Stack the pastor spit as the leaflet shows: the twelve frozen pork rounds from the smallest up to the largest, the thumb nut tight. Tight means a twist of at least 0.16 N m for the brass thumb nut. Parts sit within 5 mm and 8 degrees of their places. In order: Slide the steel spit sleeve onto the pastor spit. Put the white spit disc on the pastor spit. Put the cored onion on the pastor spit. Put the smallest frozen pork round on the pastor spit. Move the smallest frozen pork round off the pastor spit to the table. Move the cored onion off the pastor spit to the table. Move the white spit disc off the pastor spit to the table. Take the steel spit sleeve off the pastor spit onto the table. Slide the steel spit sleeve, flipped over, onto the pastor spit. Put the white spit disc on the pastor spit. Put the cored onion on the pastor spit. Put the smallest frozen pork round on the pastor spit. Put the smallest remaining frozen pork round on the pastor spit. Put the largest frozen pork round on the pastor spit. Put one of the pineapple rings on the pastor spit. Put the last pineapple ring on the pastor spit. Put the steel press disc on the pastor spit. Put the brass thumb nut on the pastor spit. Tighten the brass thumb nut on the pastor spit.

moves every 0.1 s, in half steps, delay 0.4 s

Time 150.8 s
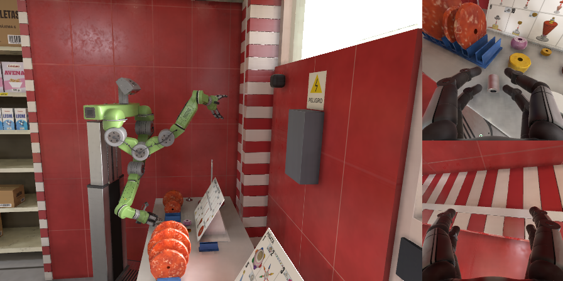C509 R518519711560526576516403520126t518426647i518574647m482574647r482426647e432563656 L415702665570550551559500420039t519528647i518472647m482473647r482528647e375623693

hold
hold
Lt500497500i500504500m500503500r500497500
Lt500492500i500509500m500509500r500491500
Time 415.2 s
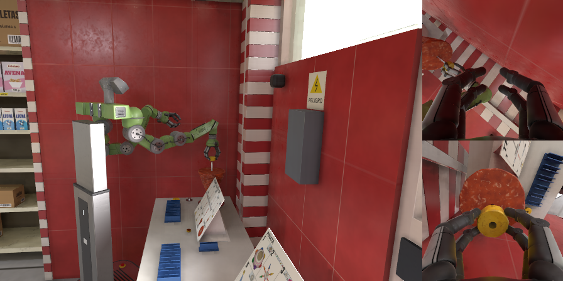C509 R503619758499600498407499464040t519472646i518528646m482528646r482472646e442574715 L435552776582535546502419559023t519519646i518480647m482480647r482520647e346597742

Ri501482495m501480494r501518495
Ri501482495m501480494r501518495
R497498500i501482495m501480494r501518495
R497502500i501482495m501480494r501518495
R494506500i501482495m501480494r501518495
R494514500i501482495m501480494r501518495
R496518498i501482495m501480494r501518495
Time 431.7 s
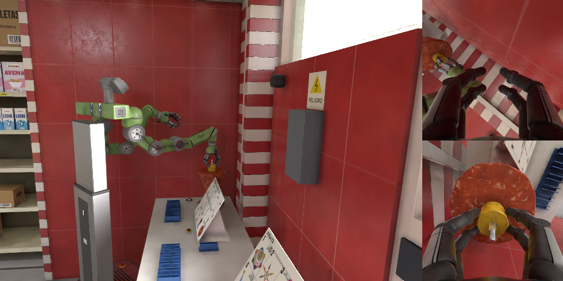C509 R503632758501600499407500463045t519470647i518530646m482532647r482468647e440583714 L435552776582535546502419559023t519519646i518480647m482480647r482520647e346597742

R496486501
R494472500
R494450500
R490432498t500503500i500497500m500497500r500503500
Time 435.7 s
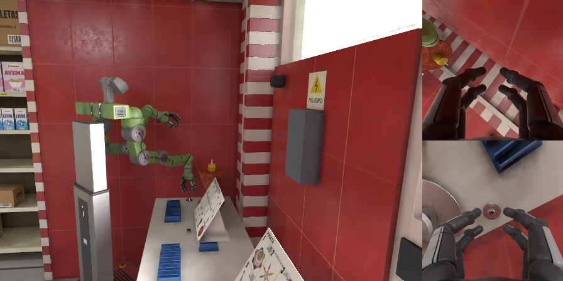C509 R456689773500600499408500540037t519473646i518527646m482527646r482473646e411607713 L435552776582535546502419559023t519519646i518480647m482480647r482520647e346597742

hold
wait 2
R499512498
R499526496
R500542494502500499500
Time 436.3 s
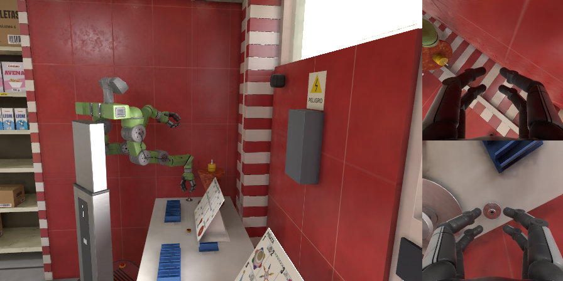C509 R456689773500600499408500540037t519473646i518527646m482527646r482473646e411607713 L435552776582535546502419559023t519519646i518480647m482480647r482520647e346597742

R501554492
R500550494
R499540498
R497530500
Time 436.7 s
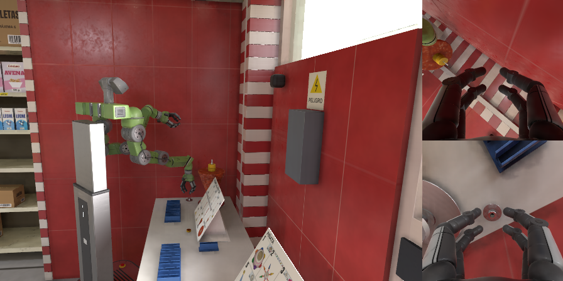C509 R456693773500600499408500540037t519473646i518527646m482527646r482473646e411608714 L435552776582535546502419559023t519519646i518480647m482480647r482520647e346597742

R496526498t500502500i500498500m500497500r500502500
R499516498t500507500i500492500m500492500r500508500
R499510498t500511500i500488500m500488500r500512500
R499504498503500500500t500511500i500488500m500488500r500512500
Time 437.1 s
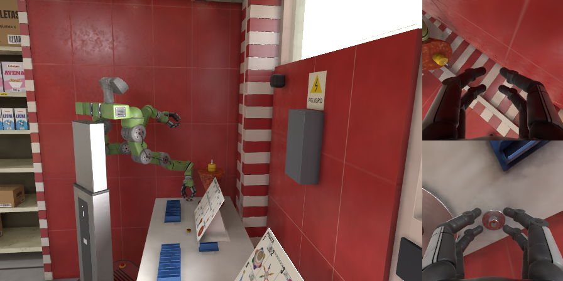C509 R456703772500600500408500540037t519473646i518527646m482527646r482473646e413611715 L435552776582535546502419559023t519519646i518480647m482480647r482520647e346597742

Rt500505501i500496500m500499500r500505500
R496500498500500500500t500499499i500498498m500496497r500504497
Rt500501498i500495497m500490496r500509496
Rt499503497i500492496m500487495r500511495
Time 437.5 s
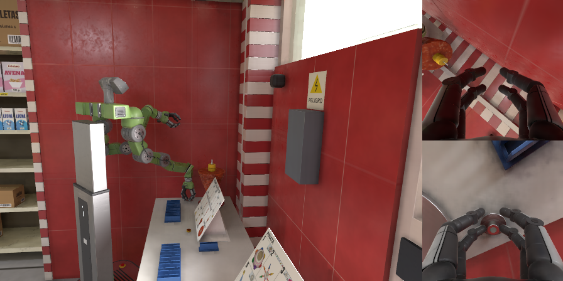C509 R456707772500600500408500540020t519482646i518518647m482519647r482481647e413612716 L435552776582535546502419559023t519519646i518480647m482480647r482520647e346597742

hold
Rt500502499
R499496498i500499500
R499488498
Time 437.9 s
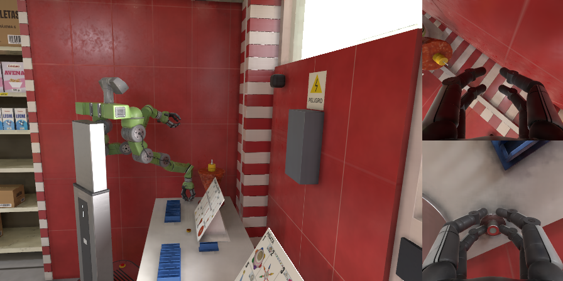C509 R456707772500600500408500540011t519485645i518512644m482518646r482482646e413612716 L435552776582535546502419559023t519519646i518480647m482480647r482520647e346597742

R499478498
R499474498
R499476498
R497484500
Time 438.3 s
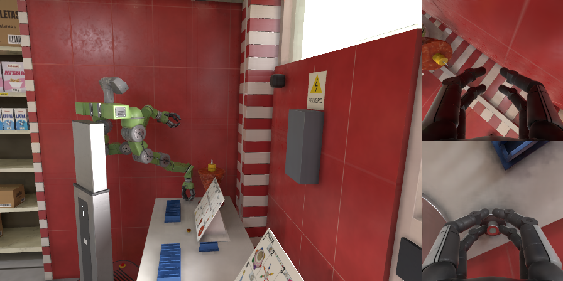C509 R456707772500600500408500540004t519488643i518507642m482518646r482482646e413612716 L435552776582535546502419559023t519519646i518480647m482480647r482520647e346597742

R497492500
hold
hold
hold
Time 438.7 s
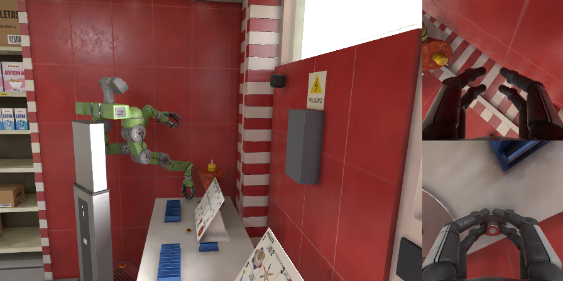C509 R456702772500600501408500540004t519488643i518507643m482518646r482482646e412611714 L435552776582535546502419559023t519519646i518480647m482480647r482520647e346597742

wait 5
R499486498
R499468498
R499440498
R497414500
R497396500
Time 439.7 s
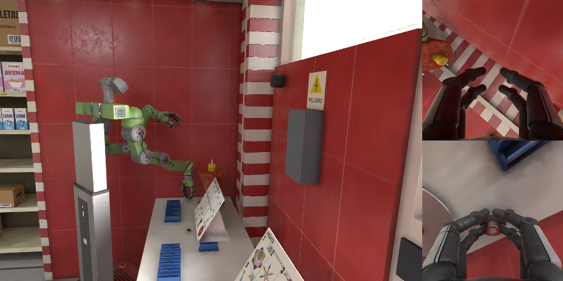C509 R456702772500600500408500540004t519488643i518507643m482518646r482482646e412611714 L435552776582535546502419559023t519519646i518480647m482480647r482520647e346597742

R499388498
R499386498
R500386500e503460503
R508386503498496501500e512464511
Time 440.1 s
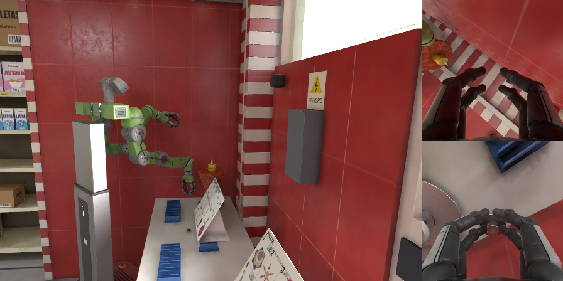C509 R456691772500600501408500540004t519488643i518507643m482518646r482482646e410608712 L435552776582535546502419559023t519519646i518480647m482480647r482520647e346597742

R519388507500492503500
R529390509498488504500
R536392511498486504500e538442528
R539402511501484504500e542454530 Le504500502
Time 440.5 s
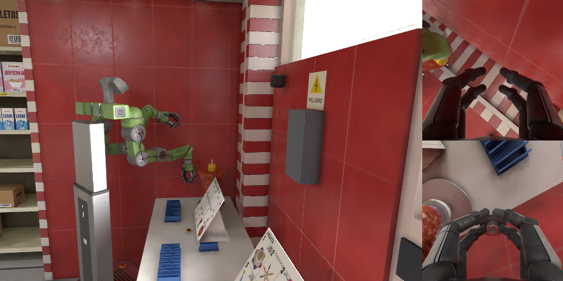C509 R456670772501600501408500540004t519488643i518507643m482518646r482482646e409600710 L435552776582535546502419559023t519519646i518480647m482480647r482520647e346597742

R540410510501484504500e543456529 Le501498502
R542416506501482502500
R542422503501480502500
R543426500501480502500
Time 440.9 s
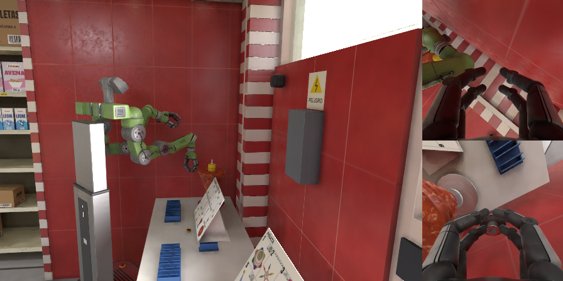C509 R462644774498600501405498533004t519488643i518507643m482518646r482482646e414590714 L435552776582535546502419559023t519519646i518480647m482480647r482520647e346597742

R544428499501478502500
R549432492503476500500
R552434487504472499500
R557438480503468497500
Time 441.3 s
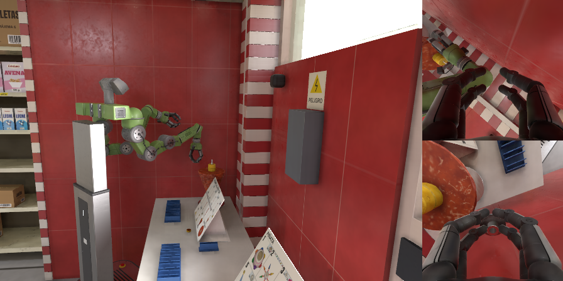C509 R472626776496600501402496520004t519488643i518507643m482518646r482482646e423579719 L435552776582535546502419559023t519519646i518480647m482480647r482520647e346597742

R559444473502464496500
R558460466503464495500
R554478462502464493500
R543510464502470493500
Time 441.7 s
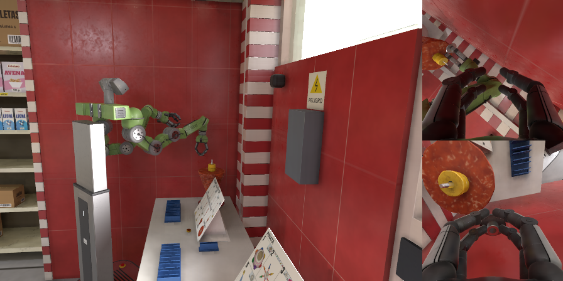C509 R483612775494600502400494501004t519488643i518507643m482518646r482482646e431566721 L435552776582535546502419559023t519519646i518480647m482480647r482520647e346597742

R531536468500476494500
R514540480499486496500
R502524493
R494512500
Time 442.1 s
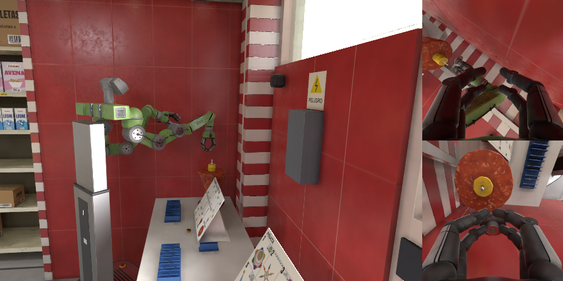C509 R496604768496600502403497475004t519488643i518507643m482518646r482482646e439560720 L435552776582535546502419559023t519519646i518480647m482480647r482520647e346597742

hold
hold
hold
hold
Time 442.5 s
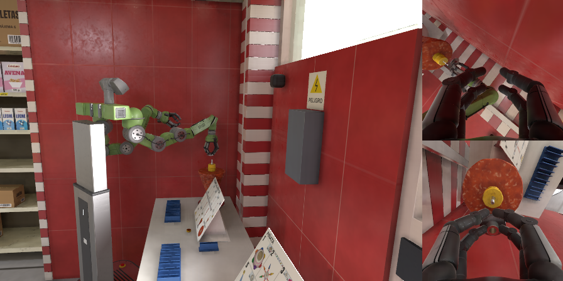C509 R501610764498600501407499464004t519488643i518507643m482518646r482482646e441568718 L436552776582535546502419559023t519519646i518480647m482480647r482520647e346597742

hold
hold
R493496498
hold
hold
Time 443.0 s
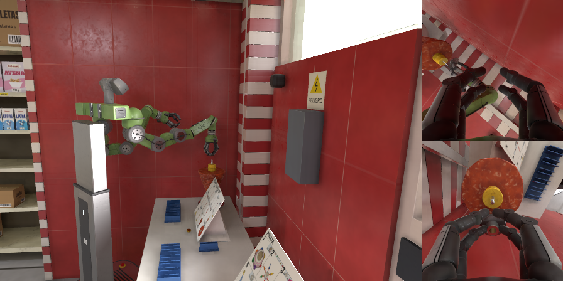C509 R501611764499600501407500464004t519488643i518507643m482518646r482482646e441568718 L435552776582535546502419559023t519519646i518480647m482480647r482520647e346597742

hold
hold
hold
hold
hold
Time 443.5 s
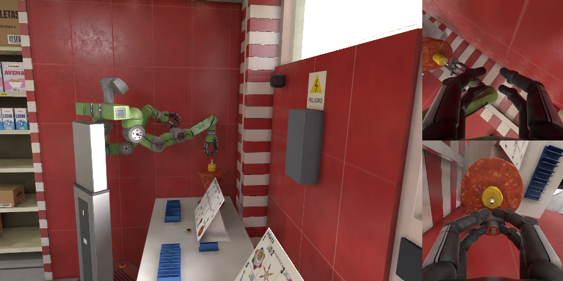C509 R500611764499600501407499464004t519488643i518507643m482518646r482482646e441569718 L435552776582535546502419559023t519519646i518480647m482480647r482520647e346597742

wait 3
R498500491
R500504484
R506506474
R510506465
R510504465
R507504471
R503502479
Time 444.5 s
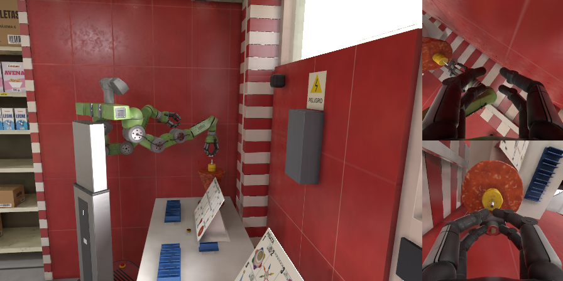C509 R501612762499600501407500464004t519488643i518507643m482518646r482482646e441569717 L435552776582535546502419559023t519519646i518480647m482480647r482520647e346597742

R501504486
R498506494
R496508498
R494510500
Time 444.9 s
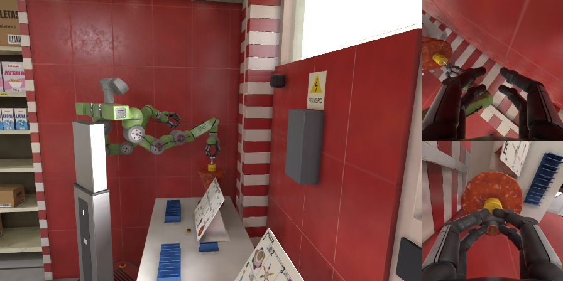C509 R504613756499600502407500464004t519488643i518507643m482518646r482482646e442572713 L436552776582535546502419559023t519519646i518480647m482480647r482520647e346597742

R494510500
R496510498
R496508498
R496506498
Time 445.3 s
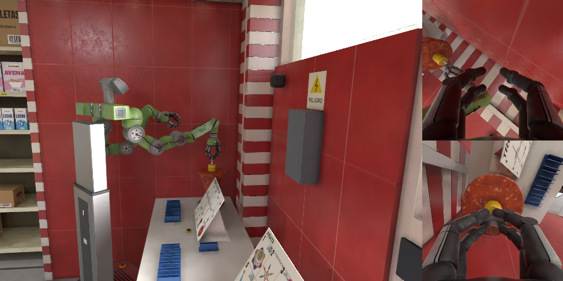C509 R504615754499600501407500464004t519488643i518507643m482518646r482482646e442573712 L435552776582535546502419559023t519519646i518480647m482480647r482520647e346597742

hold
hold
R496498501
hold
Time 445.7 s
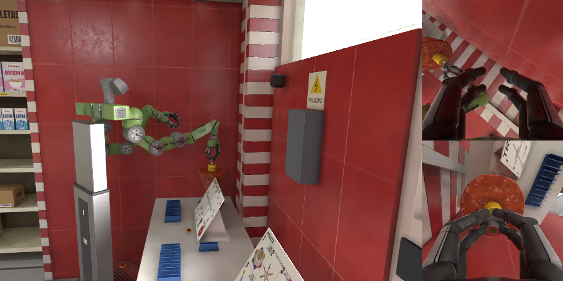C509 R504618754499600501407499464004t519488643i518507643m482518646r482482646e442575712 L435552776582535546502419559023t519519646i518480647m482480647r482520647e346597742

hold
R496496498
hold
hold
hold
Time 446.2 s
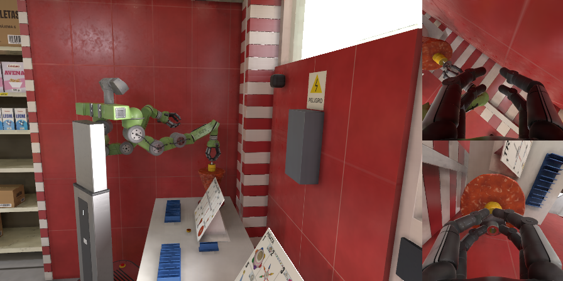C509 R504619754499600501407499464004t519488643i518507643m482518646r482482646e442576712 L435552776582535546502419559023t519519646i518480647m482480647r482520647e346597742

R496500498
R496506498
R494512500
R494518500
R494520500
R496520498m500489496
R497514500t500497501i500504501m500493497r500506497
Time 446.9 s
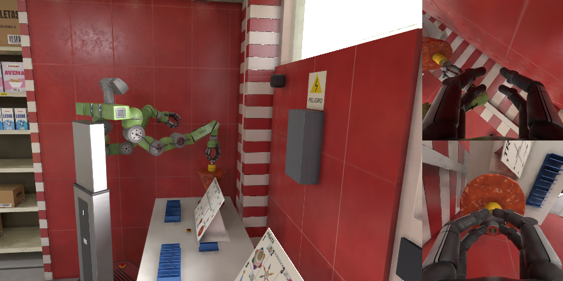C509 R504620754499600501407499464004t519488643i518507643m482518646r482482646e442576712 L435552776582535546502419559023t519519646i518480647m482480647r482520647e346597742

R497508500t500491503i500512503m500501500r500498500
Rt500488503i500517504m500507501r500493501
R494500500t500490502i500514503m500508501r500493501
hold
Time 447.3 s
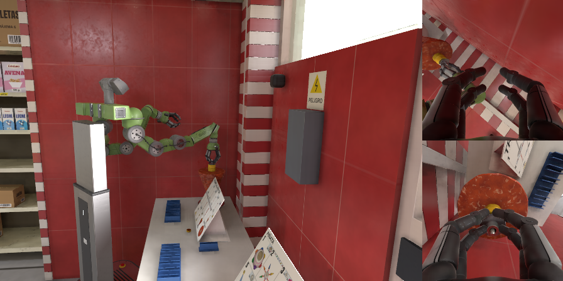C509 R504625754499600501407499464004t519488643i518507643m482518646r482482646e442580712 L435552776582535546502419559023t519519646i518480647m482480647r482520647e346597742

Rm500503500
hold
hold
R496484498
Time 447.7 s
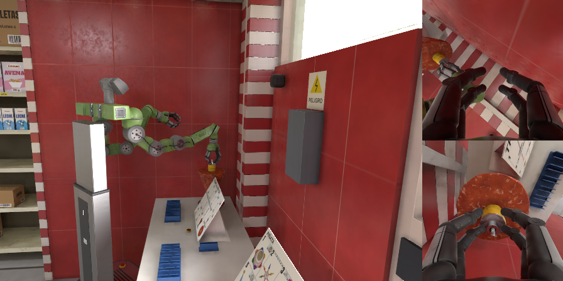C509 R504625754499600501407500464032t519475647i518523647m482524647r482476647e442581712 L435552776582535546502419559023t519519646i518480647m482480647r482520647e346597742

R496470495
R499464477500506500500
R500468457500512500500t500502500i500498500m500498500r500502500
R495486439501518502500t500504499i500494499m500494499r500506499e493494467
R488506428501520502500t500502500i500498500m500498500r500502500e484506456 Le496498501
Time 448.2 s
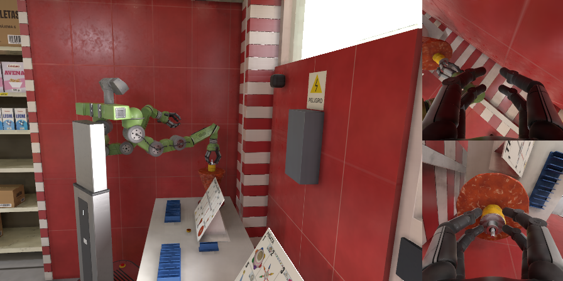C509 R504625754499600501407499464035t519474647i518525647m482526647r482475647e442580712 L436552776582535546502419559023t519519646i518480647m482480647r482520647e346597742

R483522425500520503500
R479530426498520501500
R479534426498522501500i500501500
R476536426500522503500
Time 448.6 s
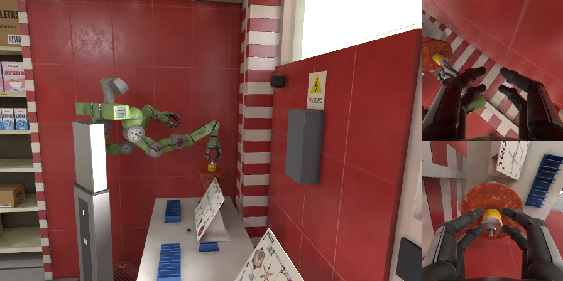C509 R505619746499600502404500471031t519476646i518523647m482524647r482477647e441578707 L435552776582535546502419559023t519519646i518480647m482480647r482520647e345596742

R475540424500520503500
R473542423498520501500
R472546421498522501500
R471550417498524501500
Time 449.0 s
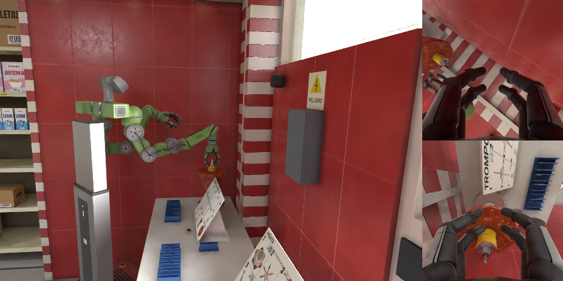C509 R501625730499600503401499487030t519477647i518523647m482523647r482477647e434584697 L435552776582535546502419559023t519519646i518480647m482480647r482520647e345596742

R468554414497526503500
R467556412498526501500e458532460 Le501502502
R466560411498526501500
R464560412498528501500
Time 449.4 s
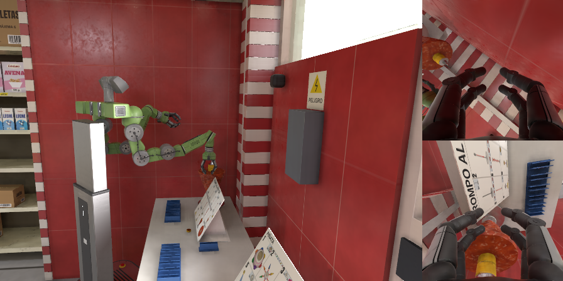C509 R496634714499600503400499502030t519477647i518523647m482523647r482477647e426593687 L435552776582535546502419559023t519519646i518480647m482480647r482520647e345596742

R463564413498530501500
R463564413498528501500
R464566415498530501500
R465566416497532500500
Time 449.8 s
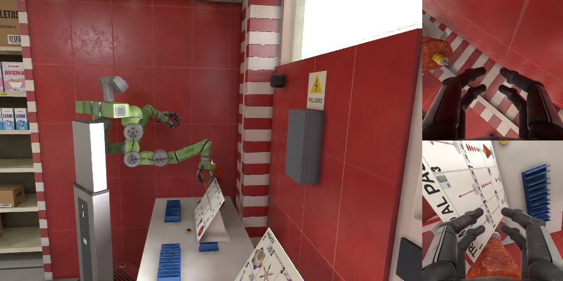C509 R490647695499600503402498521030t519477647i518523647m482523647r482477647e417601678 L435552776582535546502419559023t519519646i518480647m482480647r482520647e345596742

R464570418497532500500
R464572421497534500500
R463574423496536498500
R464572431496538498500
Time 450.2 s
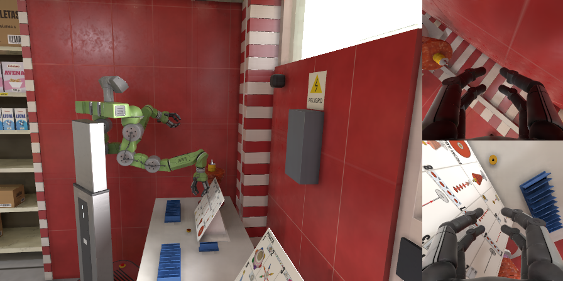C509 R482661676498600503410497542030t519477647i518523647m482523647r482477647e407609672 L435552776582535546502419559023t519519646i518480647m482480647r482520647e345596742

R465564441497534497500
R465554453497528497500
R472536471497520500500
R480520486497512500500
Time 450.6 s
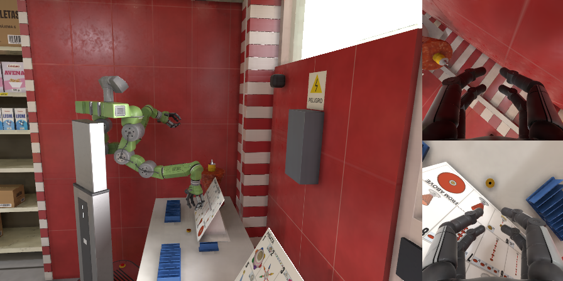C509 R475677659499600502423498564030t519477647i518523647m482523647r482477647e399617668 L435552776582535546502419559023t519519646i518480647m482480647r482520647e345596742

R489508493
hold
hold
hold
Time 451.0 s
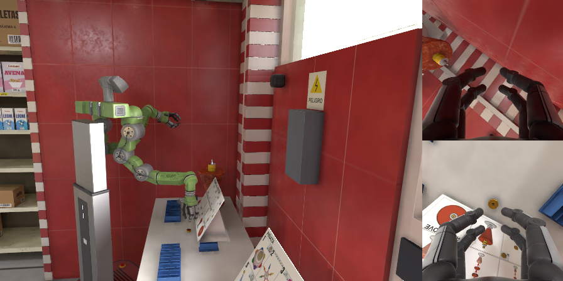C509 R469689649500600501438499579030t519477647i518523647m482523647r482477647e394621667 L435552776582535546502419559023t519519646i518480647m482480647r482520647e345596742

hold
hold
R500498500
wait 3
R497510500
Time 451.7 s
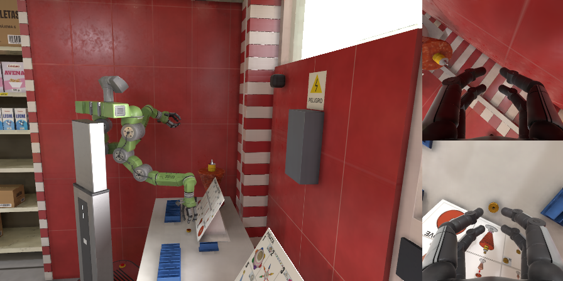C509 R468690648500600500440500580030t519477647i518523647m482523647r482477647e393621667 L435552776582535546502419559023t519519646i518480647m482480647r482520647e345596742

R496526501500502500500
R493544501
R493554501
R496550501
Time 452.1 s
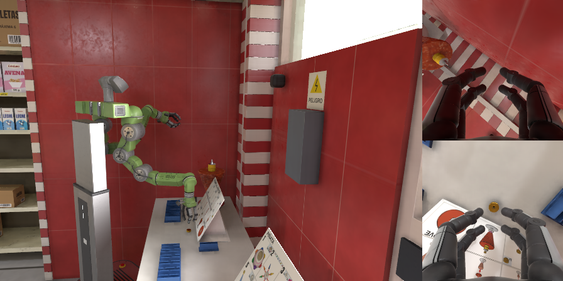C509 R468690648500600500440500580030t519477647i518523647m482523647r482477647e393621667 L435552776582535546502419559023t519519646i518480647m482480647r482520647e345596742

R497540500
R497530500
R497524500t500503500i500497500m500497500r500503500
R497518500t500505500i500495500m500495500r500505500
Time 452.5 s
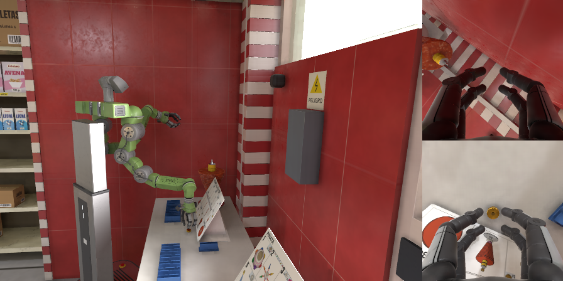C509 R467699648500600500441500580030t519477647i518523647m482523647r482477647e394624667 L435552776582535546502419559023t519519646i518480647m482480647r482520647e345596742

R497512500t500505500i500495500m500495500r500505500
Rt500505500i500495500m500495500r500505500
Rt500505500i500495500m500495500r500505500
R498498501t500505500i500495500m500495500r500505500
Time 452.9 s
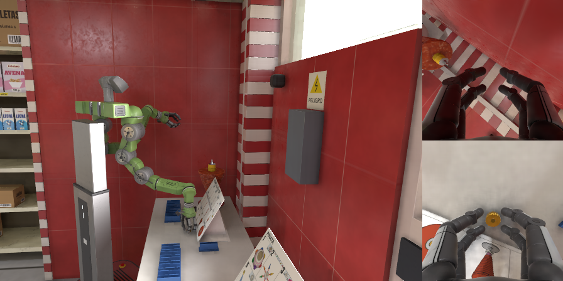C509 R467706648500600500441500580029t519477647i518523647m482523647r482478647e395626667 L435552776582535546502419559023t519519646i518480647m482480647r482520647e345596742

Rt500505500i500495500m500495500r500505500
Rt500505500i500495500m500495500r500505500
Rt500505500i500495500m500495500r500505500
Rt500501500i500499500m500499500r500501500
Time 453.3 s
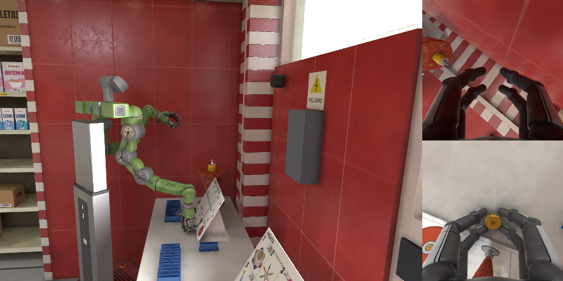C509 R467708648500600500440500580014t519485647i518516647m482516647r482485647e395626667 L435552776582535546502419559023t519519646i518480647m482480647r482520647e345596742

R497498500t500504498i500493497m500493497r500507497
R497490500t500508496i500487494m500487494r500513494
R499480498t500511495i500483492m500483492r500517492
R499474498
R497476500t499508496m500487494
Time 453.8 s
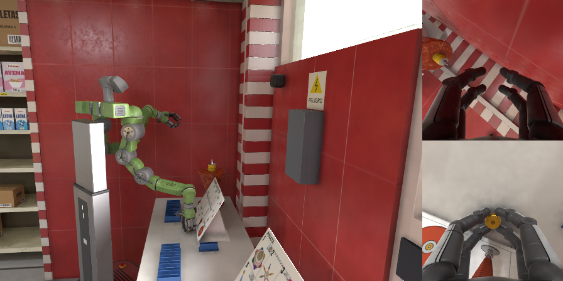C509 R467708648500600500441500580006t519490647i518512647m482512647r482488647e395626667 L435552776582535546502419559023t519519646i518480647m482480647r482520647e345596742

R497482500i500487494
Rt499509496i500486494m500487494r500516493
R500498500
hold
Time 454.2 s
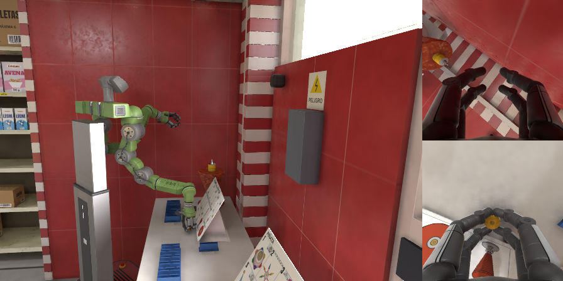C509 R467705648500600500441500580000t520493645i518508645m482507645r482491646e394626667 L436552776582535546502419559023t519519646i518480647m482480647r482520647e345596742

R498496501
R500486503
R505472506502496499500
R517446517503488500500
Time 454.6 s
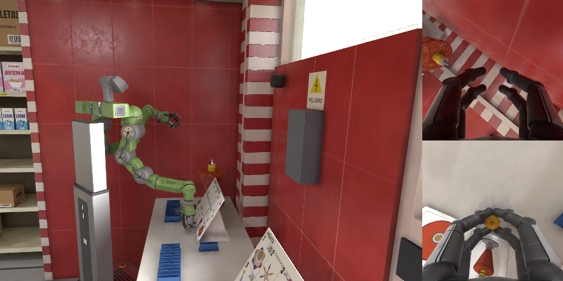C509 R467703648500600500441500580000t520494645i518508645m482507645r482491646e394625667 L435552776582535546502419559023t519519646i518480647m482480647r482520647e345596742

R526422530501480502500
R531408542501474502500
R529406549504468502500
R530406556504466502500
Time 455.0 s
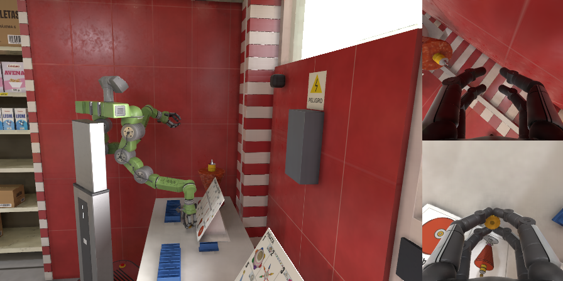C509 R468701648500600500440500580000t520494645i518508645m482507645r482491646e394624667 L436552776582535546502419559023t519519646i518480647m482480647r482520647e345596742

R528408563503464503500
R529412570503464503500
R527416574504466502500
R528420579504466502500
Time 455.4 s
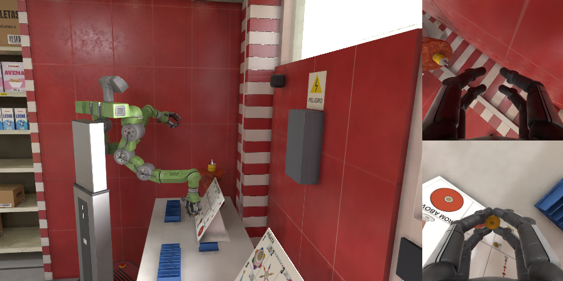C509 R474683657500600502426499568000t520494645i518508645m482507645r482491646e398619668 L435552776582535546502419559023t519519646i518480647m482480647r482520647e345596742

R525422581501466502500
R525424584501466502500
R523428585503468500500
R525430587503468500500
